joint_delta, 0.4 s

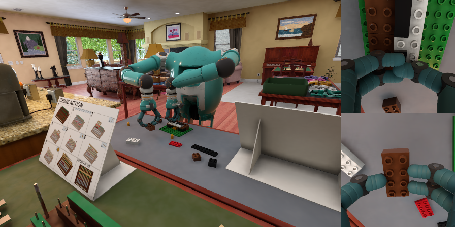R joints 77 41 -66 86 78 -88 -87, 501 -116 74, 0 0 -100, -83 56 0, 25, tips 0 -23 131, 12 19 131, -12 19 131. L joints 93 23 -90 102 -98 74 77, 336 -50 41, -1 0 -100, 93 -37 -1, 0, tips 0 2 126, 12 0 127, -12 0 127. Torso joints 481. Base. Camera 1238 314 436, -87 -36 -33, -37 93 -4

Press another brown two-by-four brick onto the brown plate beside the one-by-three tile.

R501501500501500500501485t500512494i500491496m500491496 L503501502503501502502500t500491494i500507497m500507496 B500500500
